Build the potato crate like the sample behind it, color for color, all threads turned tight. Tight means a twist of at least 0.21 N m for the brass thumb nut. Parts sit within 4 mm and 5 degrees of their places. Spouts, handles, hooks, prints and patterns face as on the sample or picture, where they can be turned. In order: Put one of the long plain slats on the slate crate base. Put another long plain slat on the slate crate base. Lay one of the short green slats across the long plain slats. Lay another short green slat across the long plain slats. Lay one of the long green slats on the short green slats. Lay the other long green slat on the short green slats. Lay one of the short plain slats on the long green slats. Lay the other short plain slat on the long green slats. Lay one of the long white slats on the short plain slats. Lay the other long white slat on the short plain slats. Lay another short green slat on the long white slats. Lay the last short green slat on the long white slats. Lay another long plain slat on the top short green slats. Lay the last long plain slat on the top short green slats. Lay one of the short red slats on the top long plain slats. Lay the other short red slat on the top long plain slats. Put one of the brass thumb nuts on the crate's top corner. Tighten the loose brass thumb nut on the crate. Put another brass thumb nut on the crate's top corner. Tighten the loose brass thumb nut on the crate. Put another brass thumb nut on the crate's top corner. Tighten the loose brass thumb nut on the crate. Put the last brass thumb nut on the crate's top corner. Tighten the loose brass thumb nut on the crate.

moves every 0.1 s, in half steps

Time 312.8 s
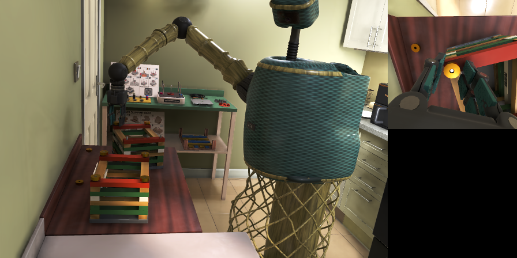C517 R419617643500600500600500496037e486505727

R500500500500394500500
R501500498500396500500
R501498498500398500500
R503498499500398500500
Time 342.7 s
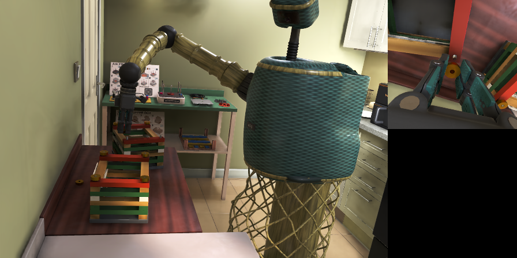C517 R436610594493600498526500403025e467518708

hold
R503498499
R512502502
R522506504
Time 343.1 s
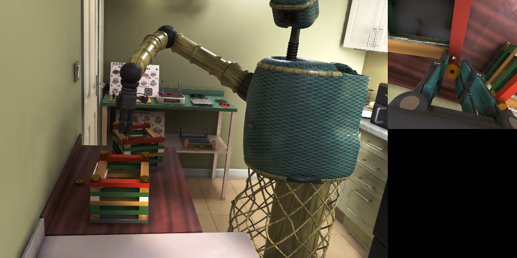C517 R438610595493600498526500403025e468518708

R518514503
R510520502
R503520499
R500514500
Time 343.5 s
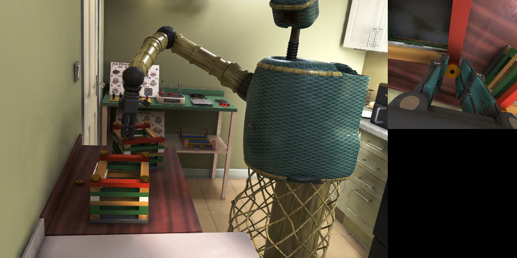C517 R440614595493600498526500403025e467519708

R500506500
hold
hold
R501502498
R501504498
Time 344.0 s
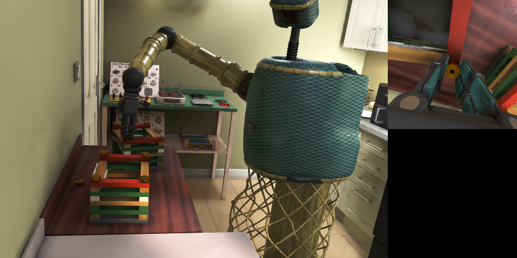C517 R440615595493600498526500403025e467519708

R502506501
R502506501500500500513
hold
hold
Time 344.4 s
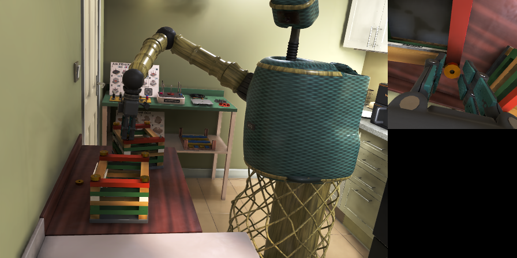C517 R440616595493600498526500403038e467520708

hold
hold
R499500497501500496500
R499498497503500493500
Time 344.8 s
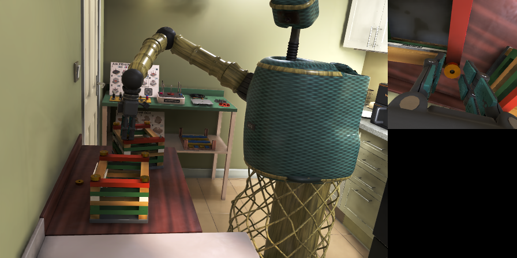C517 R440616595495600498526500403038e466520707

R499500497503500493500
R501500498502500494500
R500500500502500494500
hold
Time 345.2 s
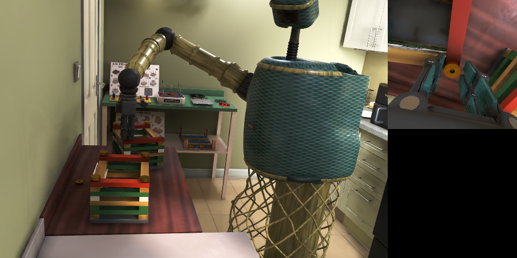C517 R439616595500600500526500403038e466520706

hold
hold
R503498499500500500462
hold
hold
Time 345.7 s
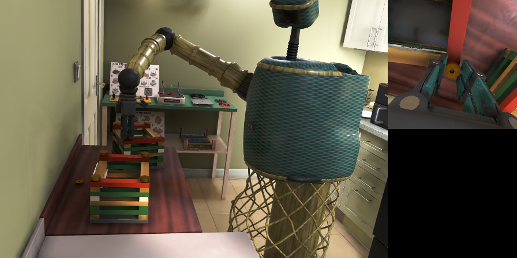C517 R439616595500600500526500403028e466520706

hold
R501500498500508500500
R501500498500542500500
R501500498500580500500
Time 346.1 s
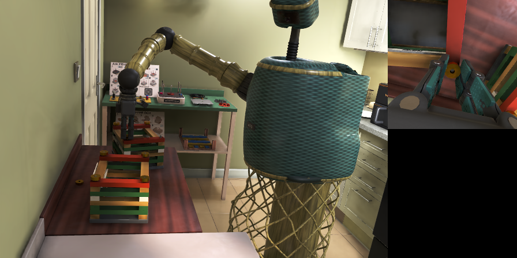C517 R439616595500600500512500401025e466519706

R501500498500598500500
R501500498500602500500
R501500498500604500500
R501500498498602499500
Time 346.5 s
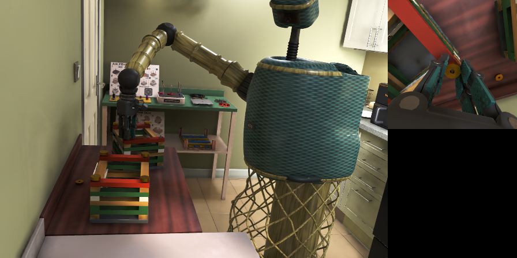C517 R439616595500600500440500420025e467514703

R501500498498602499500
R501500498500602500500
R501500498500602500500
R501500498500604500500
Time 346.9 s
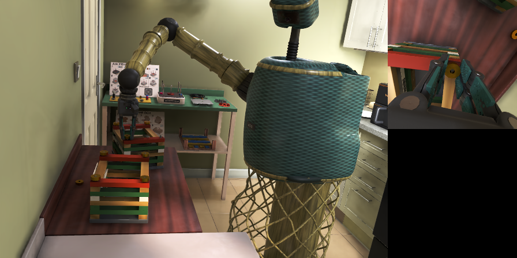C517 R439616595500600500401500485025e469508700

R501500498500608500500
R501502498500608500500
R501502498500606500500
R501502498500606500500
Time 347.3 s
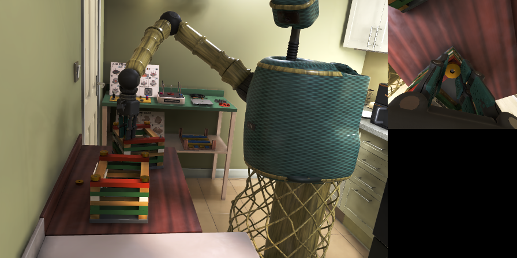C517 R439616595500600500421500562025e472500695

R501502498500608500500
R501502498500606500500
R501502498500606500500
R501502498500606500500e526452454
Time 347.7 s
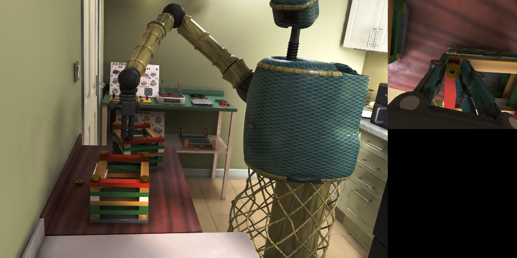C517 R439616595500600500491500600025e476491687

R501502498500606500500
R501502498500608500500
R501502498500608500500e531452439
R501502498500608500500
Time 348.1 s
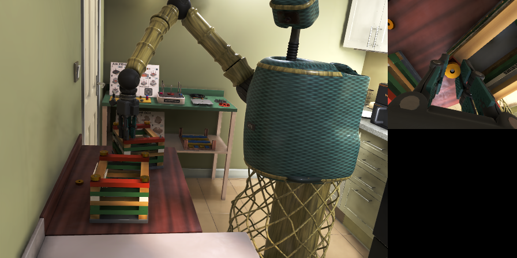C517 R439616595500600500566500575025e482480675

R501502498500606500500
R501502498500606500500
R501502498500578500500e529470438
R501502498502534501500
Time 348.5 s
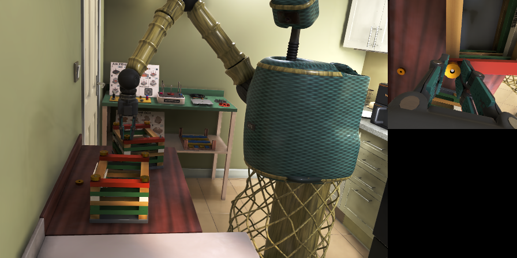C517 R439616595500600500599500511025e490472662

hold
R501502498500500500500
R501502498500498500512
R501502498500498500500
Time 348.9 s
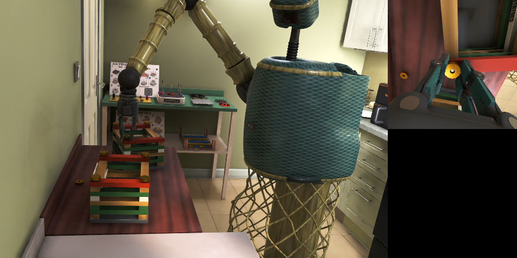C517 R439616595500600500600500507025e490471660

hold
hold
hold
R503500499500472500500
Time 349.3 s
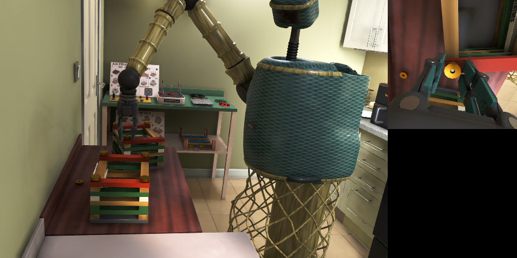C517 R439616595500600500600500508037e490471660

R501500498500430500500
R500500500500404500500
R499500502500396500500
R500500500500396500500
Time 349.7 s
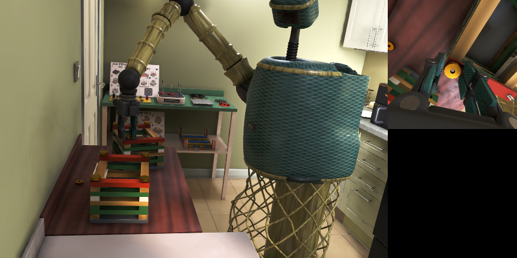C517 R439616595500600500581500559037e483479673

R501500498500396500500
R501500498500396500500
R500500500500396500500
R500500500500396500500e477544545
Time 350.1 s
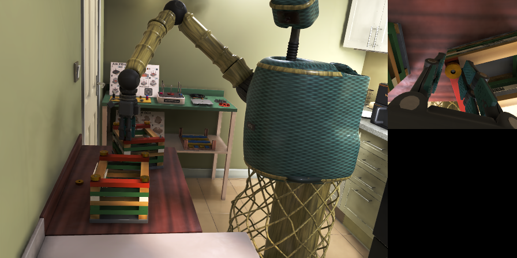C517 R439616595500600500505500600037e477490686

R500498500500396500500
R503500499500396500500
R502500501500396500500
R500500500500396500500
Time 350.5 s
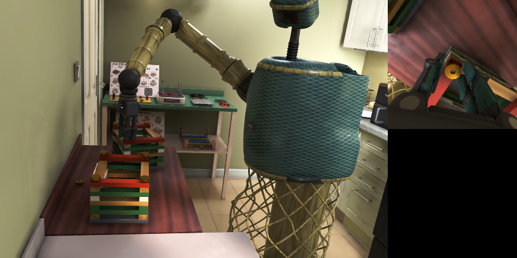C517 R439616595499600500432499573037e472499694

R501500498500396500500
R501500498500396500500
R500500500501396498500
R500500500500396500500
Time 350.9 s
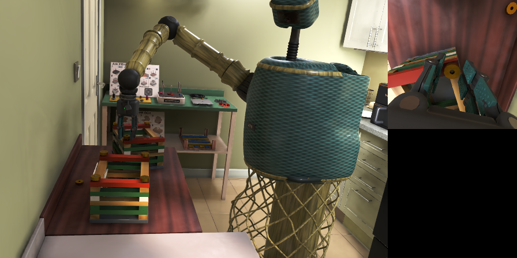C517 R439616595500600500400500502037e469508699

R502500501500396500500
R500500500500396500500
R501500498500396500500
R501500498500396500500
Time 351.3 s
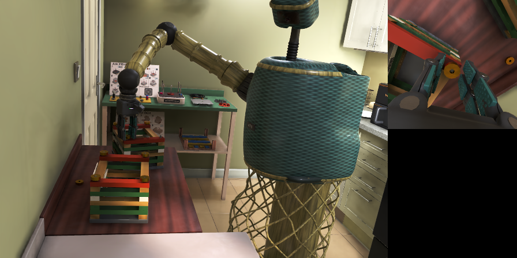C517 R439616595500600500428500430037e467514703

R501500498500396500500
R501498498500398500500
R502500501500396500500
R500500500500422500500
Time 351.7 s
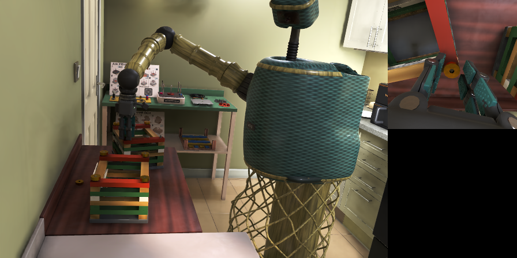C517 R439616595500600500499500400037e466520706

R500500500500466500500
hold
R503500499500500500463
hold
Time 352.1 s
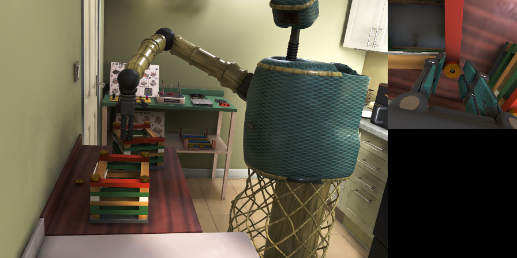C517 R439616595500600500515500401036e465521706

hold
hold
hold
R501498498500528500500
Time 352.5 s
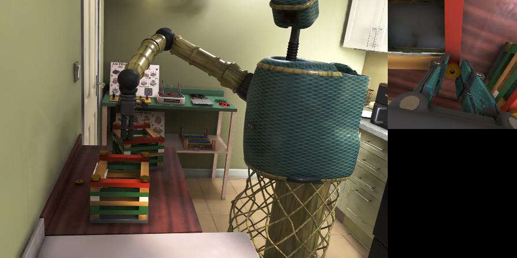C517 R439616595500600500515500401025e465521706

R501500498500570500500
R501500498500596500500
R501500498500604500500
R501500498500604500500
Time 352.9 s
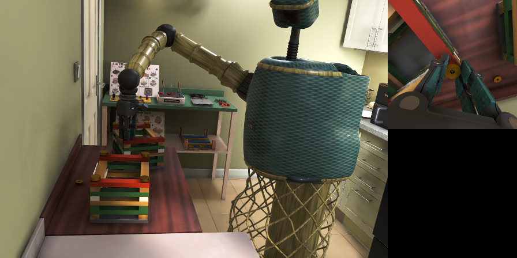C517 R439616595500600500444500417025e467516704

R501500498500604500500
R501500498500606500500
R501500498500604500500
R501500498500604500500
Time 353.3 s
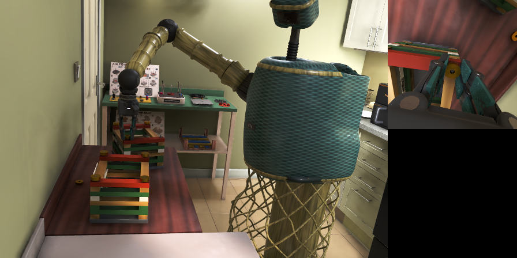C517 R439616595500600500401500483025e469510701

R501500498500604500500
R501500498500604500500
R501500498500604500500
R501500498500604500500
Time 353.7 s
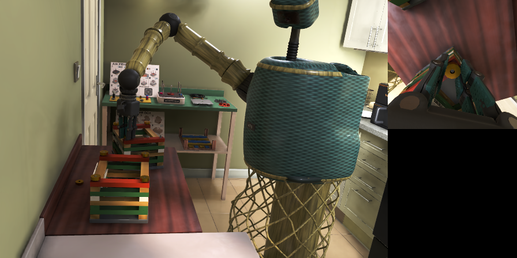C517 R439616595500600500419500558025e471503697

R501500498500606500500
R501500498498604499500
R501500498498604499500e520456463
R501500498500604500500
